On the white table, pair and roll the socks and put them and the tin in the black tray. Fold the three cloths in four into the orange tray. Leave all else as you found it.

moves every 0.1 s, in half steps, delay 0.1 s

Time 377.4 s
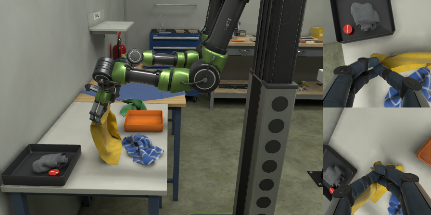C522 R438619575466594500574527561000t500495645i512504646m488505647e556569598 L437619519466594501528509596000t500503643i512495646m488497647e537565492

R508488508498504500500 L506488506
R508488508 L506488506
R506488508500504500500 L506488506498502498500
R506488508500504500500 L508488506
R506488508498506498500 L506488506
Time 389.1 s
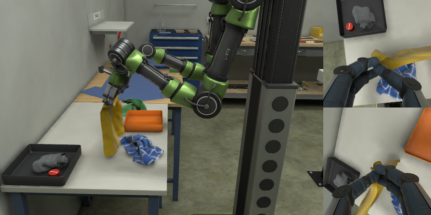C522 R448609583463593500584533544000t500495645i512504646m488505647e565592599 L449603525463593501524509597000t500502643i512494646m488497646e541589493

L502498500
hold
hold
hold
hold
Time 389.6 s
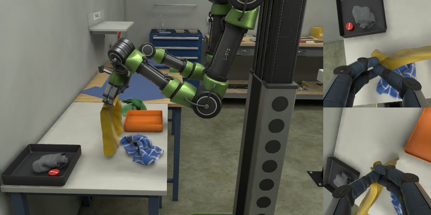C522 R448609583463593500584533544000t500495645i512504646m488505647e565592600 L449603525463593501524509597000t500502643i512494646m488497646e541589493

hold
hold
hold
hold
hold
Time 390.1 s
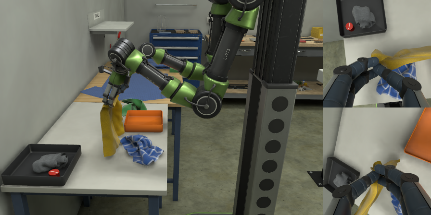C522 R448610583463593500584533544000t500495645i512504646m488505647e565592600 L449603525463593501524509597000t500502643i512494646m488497646e541589493

hold
hold
hold
hold
hold
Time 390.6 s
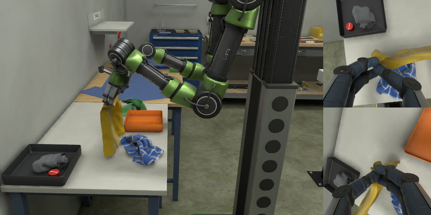C522 R448610583463593500584533544000t500495645i512504646m488505647e565592600 L449603525463593501524509597000t500502643i512494646m488497646e541589493

hold
hold
hold
hold
hold
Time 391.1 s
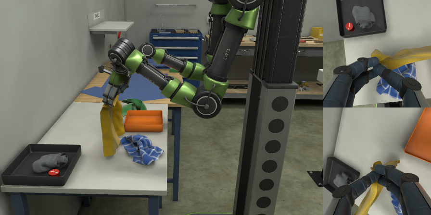C522 R448610583463593500584533544000t500495645i512504646m488505647e565592600 L449603525463593501524509597000t500502643i512494646m488497646e541589493

hold
R502500500
L502500498
R502504496502500500500 L500502494
R502506492502498500500 L498504492500502500500
R502508488 L496508488
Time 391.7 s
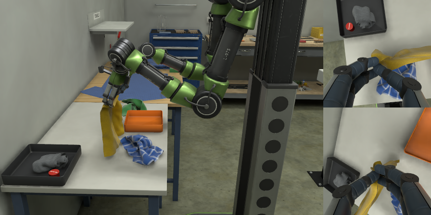C522 R448610583463593500584533544000t500495645i512504646m488505647e565592600 L449603525463593501524509597000t500502643i512494646m488497646e541589493

R500510488 L494510486498502500500
R500512486502498498500 L494510486498504500500
R500512486 L494510486
R500512486 L494510486498504498500
R498512486500498500500 L492510484
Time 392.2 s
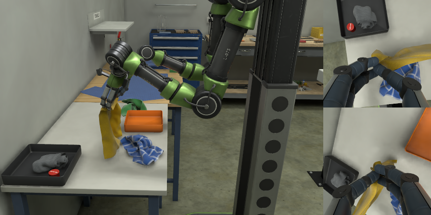C522 R448612580464593501583532545000t500495645i512504646m488505647e564592599 L448605522463593501527510596000t500502643i512494646m488497646e540589493

R498512484500498498500 L492508484
R498510484 L490508486500502498500
R498510484500498498500 L490508486500504498500
R496508486 L490508486
R496508486500498500500 L492506486498502500500
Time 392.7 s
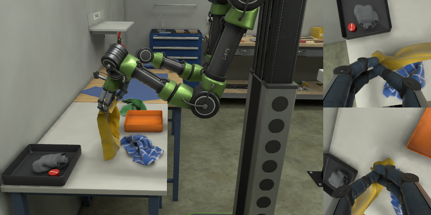C522 R447615577465594501583531547000t500495645i512504646m488505647e563592599 L445608519465594501529510595000t500502643i512494646m488497646e538588492

R498508488 L494506488498502500500
R500506492
L500502496
hold
hold
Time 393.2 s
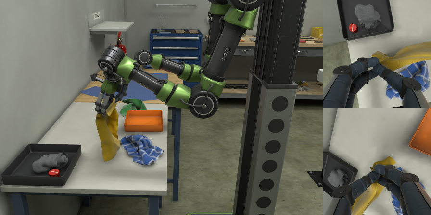C522 R446617575465594500583531547000t500495645i512504646m488505647e562592599 L444609517465594501530511595000t500502643i512494646m488497646e537588492

hold
hold
R502500500
hold
R502500500502500498500
hold
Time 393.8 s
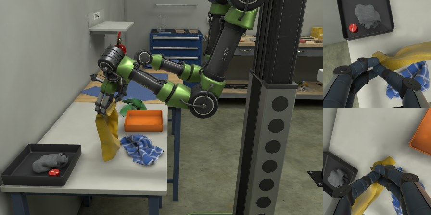C522 R446617575465594501583530547000t500495645i512504646m488505647e562592599 L444609517465594501530511595000t500502643i512494646m488497646e537588492

hold
hold
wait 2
R502496500
R504494500500500502500 L504496498
R506488498 L506492498
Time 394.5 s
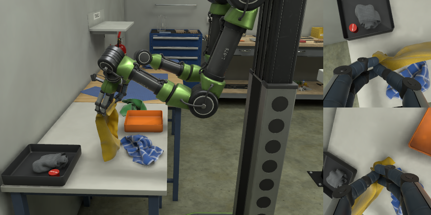C522 R446617575466594501583529547000t500495645i512504646m488505647e562592599 L444609517465594501530511595000t500502643i512494646m488497646e537588492

R510480498498500502500 L512488496
R512472496498500502500 L516484496500500502500
R514468496498502504500 L518480496
R514464496 L518478496500500504500
R516464496500502504500 L520478496
